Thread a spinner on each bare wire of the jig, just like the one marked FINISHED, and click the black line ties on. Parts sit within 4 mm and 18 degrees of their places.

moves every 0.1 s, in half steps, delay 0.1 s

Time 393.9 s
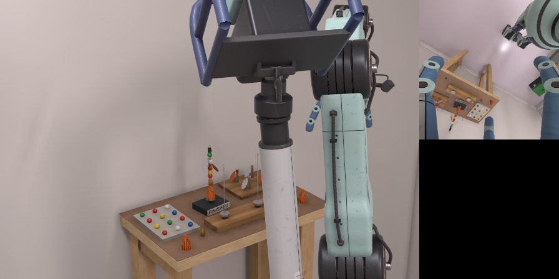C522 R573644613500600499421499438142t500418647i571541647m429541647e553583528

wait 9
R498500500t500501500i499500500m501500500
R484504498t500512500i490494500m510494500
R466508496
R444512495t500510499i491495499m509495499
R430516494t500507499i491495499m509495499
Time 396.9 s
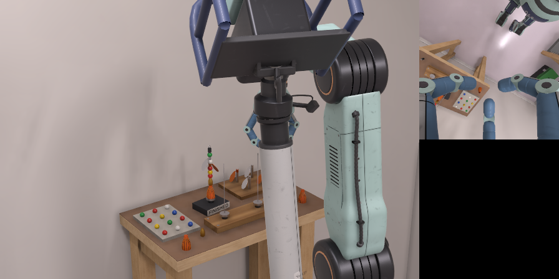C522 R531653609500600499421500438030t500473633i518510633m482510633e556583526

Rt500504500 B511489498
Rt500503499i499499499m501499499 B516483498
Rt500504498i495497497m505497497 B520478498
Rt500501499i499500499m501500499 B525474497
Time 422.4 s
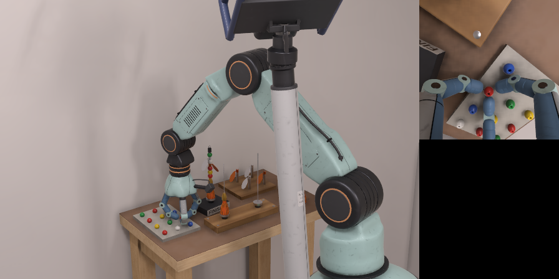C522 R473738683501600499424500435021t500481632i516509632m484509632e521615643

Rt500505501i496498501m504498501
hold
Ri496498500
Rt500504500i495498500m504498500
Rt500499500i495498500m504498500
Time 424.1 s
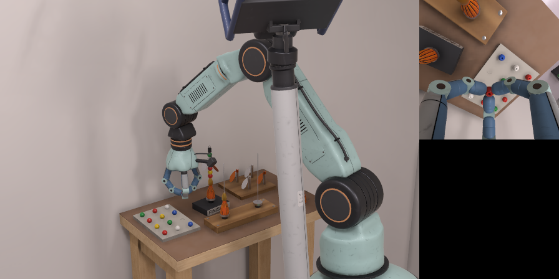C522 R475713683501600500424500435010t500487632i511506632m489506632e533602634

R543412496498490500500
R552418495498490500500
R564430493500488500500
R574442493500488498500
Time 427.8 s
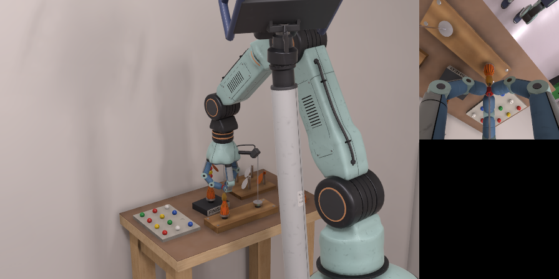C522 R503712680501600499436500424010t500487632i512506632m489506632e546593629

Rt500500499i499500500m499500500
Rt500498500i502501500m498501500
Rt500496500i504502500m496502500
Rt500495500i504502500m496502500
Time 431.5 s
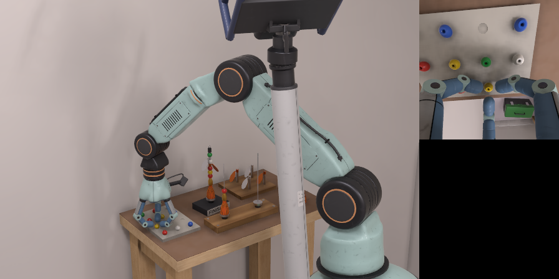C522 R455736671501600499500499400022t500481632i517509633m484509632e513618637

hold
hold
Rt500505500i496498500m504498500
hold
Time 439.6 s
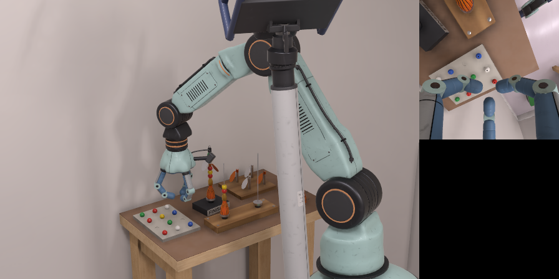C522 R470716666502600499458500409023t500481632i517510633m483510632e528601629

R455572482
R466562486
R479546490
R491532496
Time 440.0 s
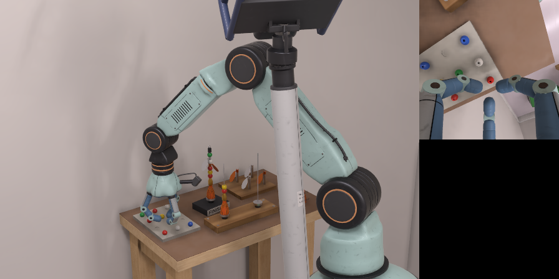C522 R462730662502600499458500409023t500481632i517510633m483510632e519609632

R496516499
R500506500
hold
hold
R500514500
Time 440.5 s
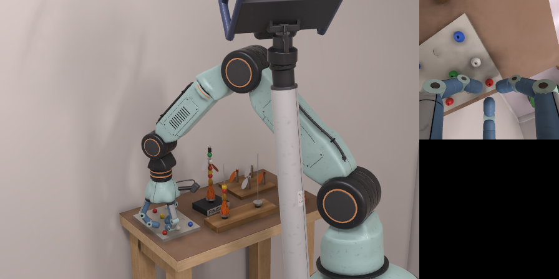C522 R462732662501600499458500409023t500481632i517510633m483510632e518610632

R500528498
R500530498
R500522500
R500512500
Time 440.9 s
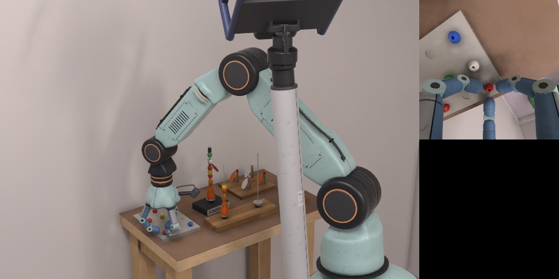C522 R462737662501600499458500409023t500481632i517510633m483510632e516613633

hold
hold
Rt500505500i496497500m504498500
hold
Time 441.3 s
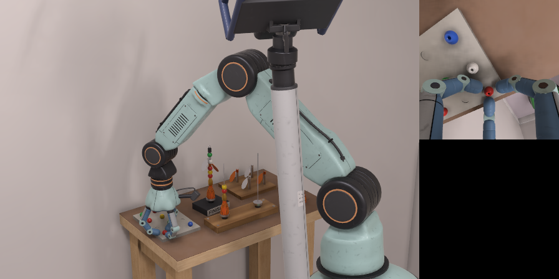C522 R462738662501600499458500409021t500482632i516509633m484510632e516613634

Ri496497500m504498500
Rt500504500i495498500m504497500
Ri495498500m504497500
Rt500501500i498499500m504497500
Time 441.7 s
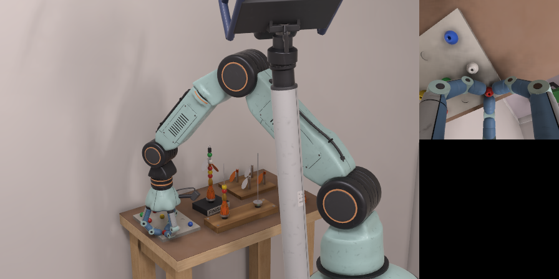C522 R462737662501600499458500409011t500487633i511507633m488507633e516613634

Rt500500499i498499498m502499498
Rt500502498i496497496m504498496
R502492500i496498497m503499497
R504474503500502500500t500502499i497499499m502499499
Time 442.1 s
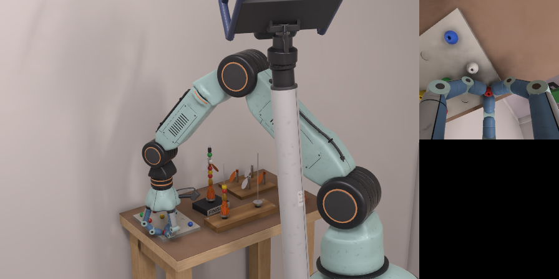C522 R462737662501600499458500409010t500486632i511506632m489506632e516613633

R509454504500506500500
R521438508500512500500i498499498m502499499
R532426514500516500500i497498498
R542422518500520500500
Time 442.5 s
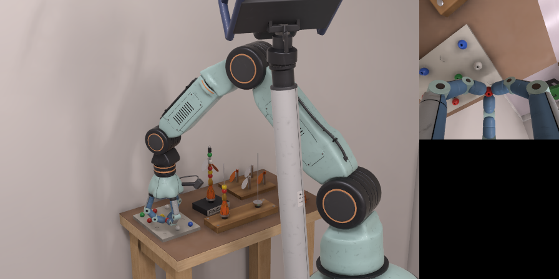C522 R466724664501600500451500413010t500487632i511506632m489506632e524605631

R547422521500520500500m503498498
R551422521500520500500i497498498
R555424522500520498500t500502498
R557426522498520498500i496498497m504498497
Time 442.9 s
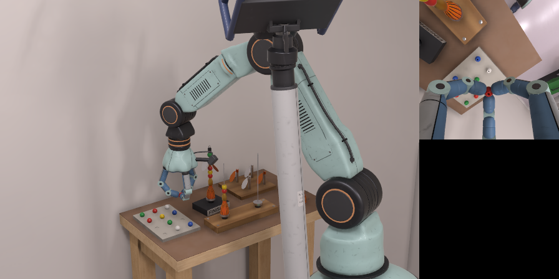C522 R477707668500600500438500422010t500487632i511506632m489506632e536596627

R559428525498518498500
R560430527500518498500
R562434527500520500500i497498498m503498498
R564438528500520500500
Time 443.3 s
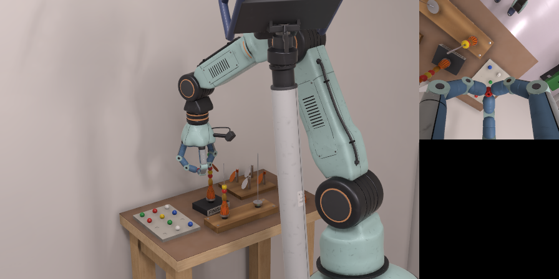C522 R490692674500600499427500432009t500487631i511506632m489506632e548590622

R564454526500518498500
R560474525500516498500
R545496520500512498500
R525516511500508498500
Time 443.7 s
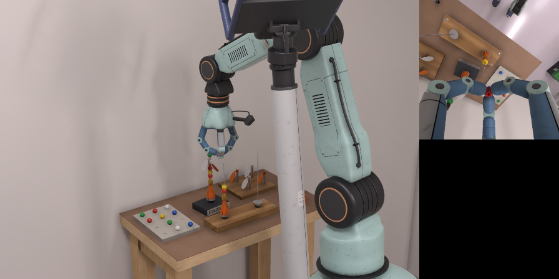C522 R502686679500600499420500441010t500487631i511505632m489506632e554588619

R508520503500506498500
hold
R500502500
hold
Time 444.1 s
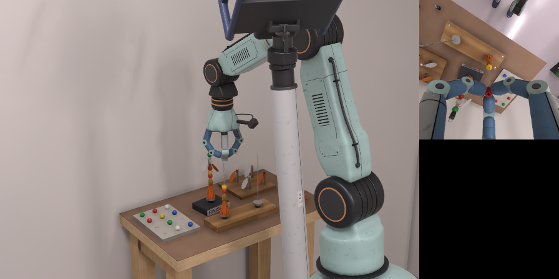C522 R503688680501600500418501443010t500487631i511505632m489506632e554588620

hold
R500504500
R500508500
R498510500
R498510500
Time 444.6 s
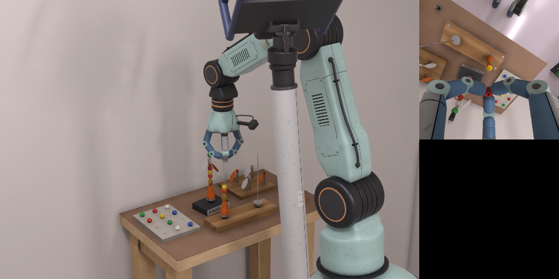C522 R503690680501600499418501443010t500487631i511505632m489506632e553588621

R500512500
R500512500
R500512500
R500512498
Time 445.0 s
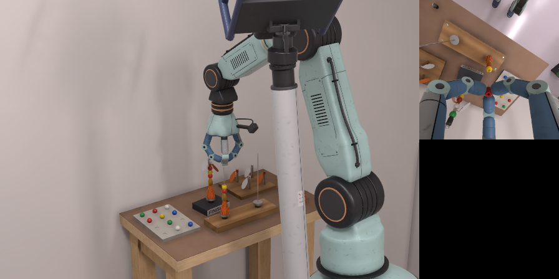C522 R503692680501600500418501443010t500487631i511505632m489506632e553589621

R500510500
R500506500
hold
hold
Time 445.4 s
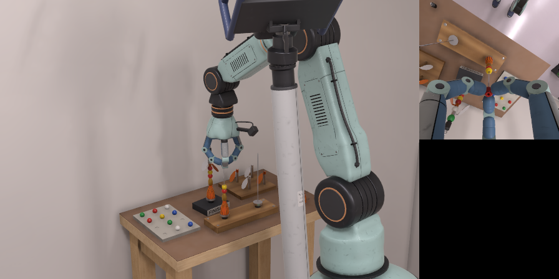C522 R503694680501600500418501443010t500487631i511505632m489506632e552589622

R500514500
R500528500
R500540500
R500546500
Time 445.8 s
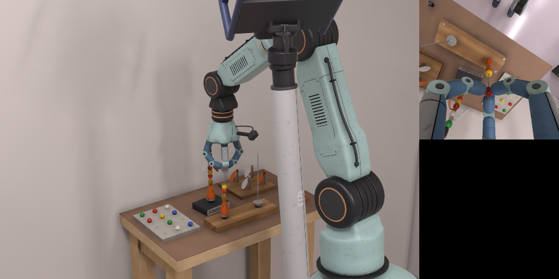C522 R503699680501600499418501443010t500487631i511505632m489506632e551590624

R500544500
R500538500
R500528500
R500518500
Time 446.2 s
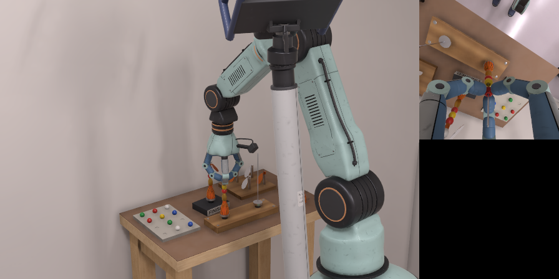C522 R503707680501600499418501443010t500487631i511505632m489506632e548592627

hold
hold
hold
R500500500t500501500i499499499m501499499
Rt500500501i499500500m501500500
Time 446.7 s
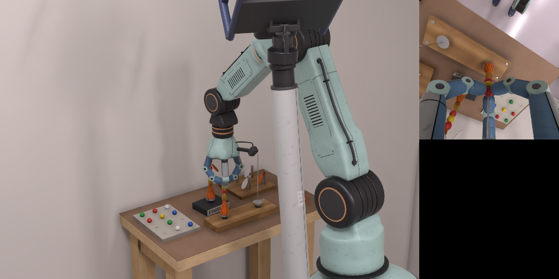C522 R503708680501600500418501443010t500487631i511505632m489506632e548592627

Rt500498500i502501500m498501500
Rt500496499i504502500m496502500
Rt500496499
Ri504502500m497502500
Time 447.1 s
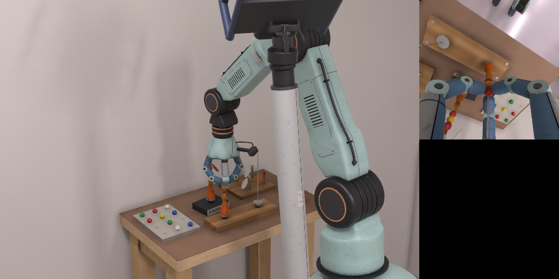C522 R503708680501600500418501443015t500484631i513507632m486507632e548592627

Ri503502500m498502500
Rt500499501
R500490500
R500470500m499500501
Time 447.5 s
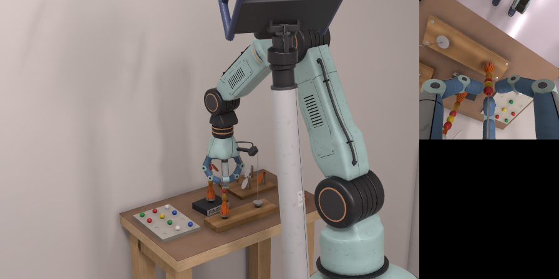C522 R503708680501600499418501443021t500481632i517509632m484509632e548592627

R500446500
R500424500
R515434517i500501500
R542466546
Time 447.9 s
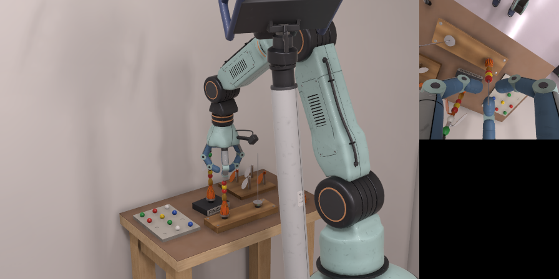C522 R503695680501600500418501443022t500481632i517509632m483509633e552589622

R558496571500500500500
R558518586
R544530591
R536538594
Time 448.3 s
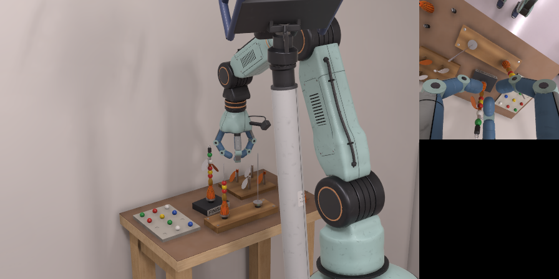C522 R515695696501600499418500443023t500481632i517510632m483509633e552592631

R528542594
R523546596
R517548595
R510550591
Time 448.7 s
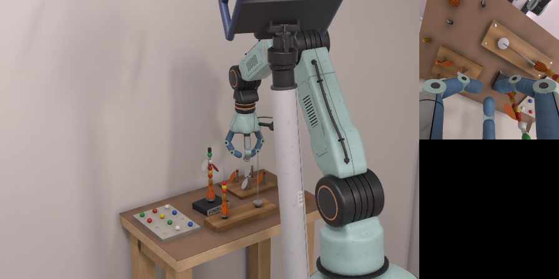C522 R521704716501600499418500443023t500481632i517510632m483509633e549602647

R502552590
R494556590500500500500
R483554584
R473548568
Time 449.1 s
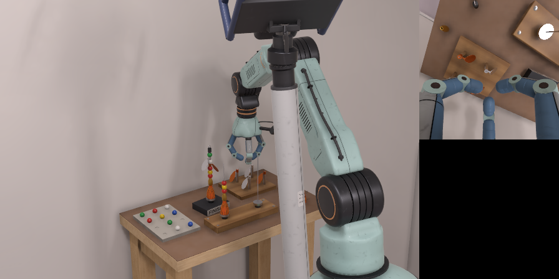C522 R521716735501600498418499443023t500481632i517510632m483509633e546618664

R469536547
R469524527
R477512512
R489504502
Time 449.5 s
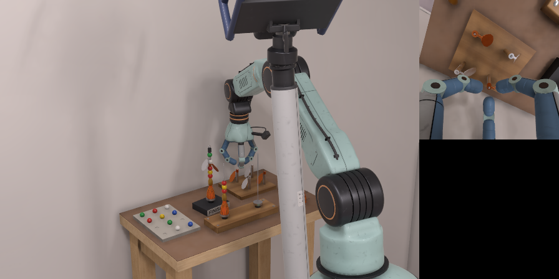C522 R515723745501600498418500443023t500481632i517510632m483509633e543628670

hold
hold
hold
R500514502t500501500i499499500m502499499
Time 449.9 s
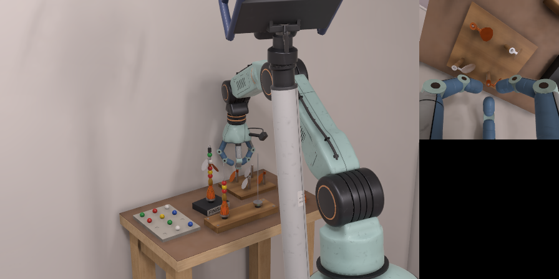C522 R514723745501600499418500443023t500481632i517510632m483509633e542628669

R500528500500498500500t500503498i496498498m505498497
R500530500t500501500i499499500m502499499
R500520500t500502499i497498498m503498498
R500510500t500500501i500500501m500500501
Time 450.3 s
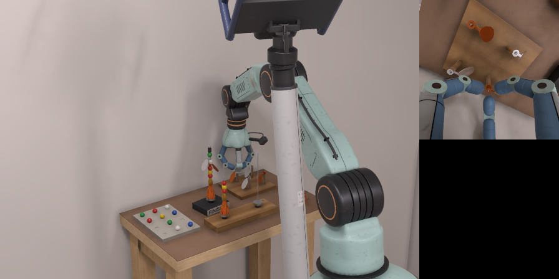C522 R514728745501600499419500442018t500483632i515509631m486508631e542630671

Rt500502499i497498499m503499499
Rt500499501i501501502m498501502
Rt500501500i498499500m502499500
Rt500504501i497498501m503498501
hold
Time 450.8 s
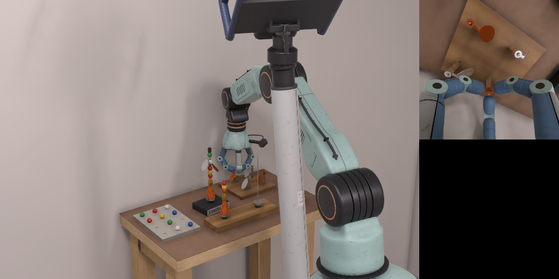C522 R514729745501600499419500442013t500485632i513507632m488507632e542630671

Rt500504501i496498501m503498501
Rt500504500i496498500m504498500
Rt500505500i496498500m504498500
Rt500500499i499500499m501500499
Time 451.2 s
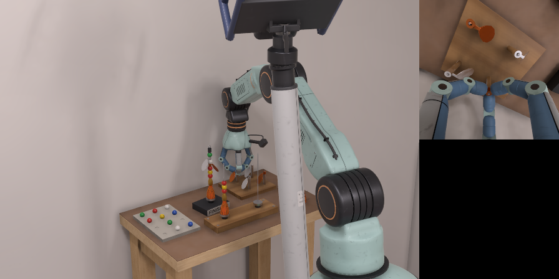C522 R514729745501600499419500442005t500489633i509505633m491505633e542630671

Rt500502498i497498497m503498497
Ri496498496
R500498500i496498497
R500480500i497498498
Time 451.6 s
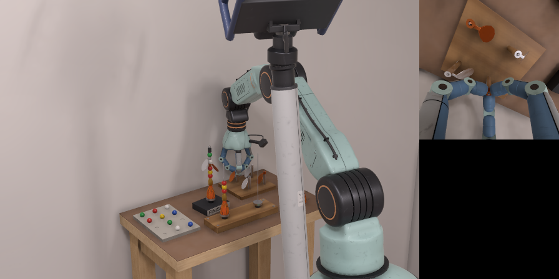C522 R514729745501600499419500442005t500489632i509505632m491505632e542630671

R500462500500502500500
R500458498500512500500
R501466496500524500500
R499468494500532500500
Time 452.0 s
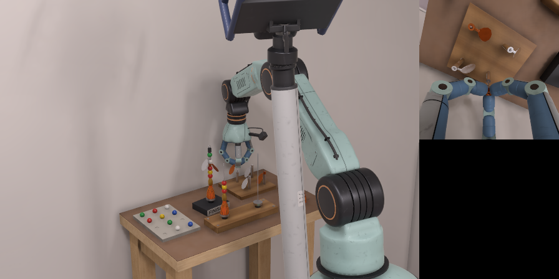C522 R514721744501600499414500450005t500489632i509505632m491505632e543627669

R497468491500536500500
R496470487500536500500
R497470483500538500500
R497470481500538500500
